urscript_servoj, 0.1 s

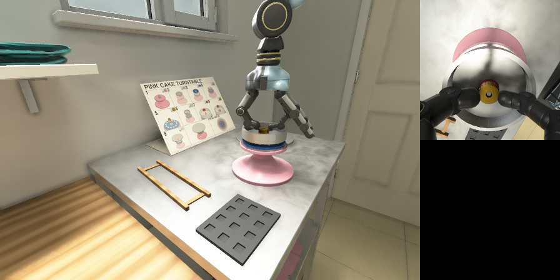R joints 36 46 46 117 -54 41 -161, 634 0 137, 0 -1 -100, -89 -45 0, 22, tips 0 -25 157, 30 117 163, 0 21 159, -30 118 163. Torso joints 634. Base. Camera 311 463 315, 73 -58 -35, -63 -77 -4
servoj([0.6357, 0.8073, 0.8105, 2.0498, -0.9501, 0.7103, -2.8075])
rq_move(218)
set_thumb([0.000, -0.025, 0.157])
set_index([0.030, 0.117, 0.163])
set_middle([0.000, 0.021, 0.159])
set_ring([-0.030, 0.118, 0.163])
set_torso([0.634])
set_base([0.000, 0.000, 0.0000])

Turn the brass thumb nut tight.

servoj([0.6029, 0.7865, 0.7681, 2.0481, -0.9076, 0.6864, -2.6371])
rq_move(242)
set_thumb([0.000, -0.022, 0.157])
set_index([0.030, 0.110, 0.168])
set_middle([0.000, 0.018, 0.158])
set_ring([-0.030, 0.113, 0.167])
